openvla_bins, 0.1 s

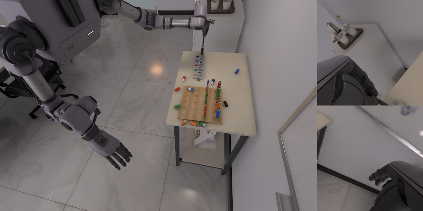R -171 191 699, 10 63 77, 88 31 -36, 96, tips 15 -12 123, 26 105 124, 5 106 125, -16 106 122, -40 102 103. L 330 -509 1220, 9 61 79, -47 72 -51, 0, tips 15 -39 124, 21 -51 124, 5 -55 125, -12 -43 55, -28 -40 50. Base. Camera 849, -10 -63 -77

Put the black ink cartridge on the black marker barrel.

128 128 128 128 128 128 255 128 128 128 128 128 128 128 128 128 128 128 128 128 128 128 128 129 129 128 128 128 0 128 128 128 128 128 128 128 128 128 128 128 128 128 128 128 128 128 128
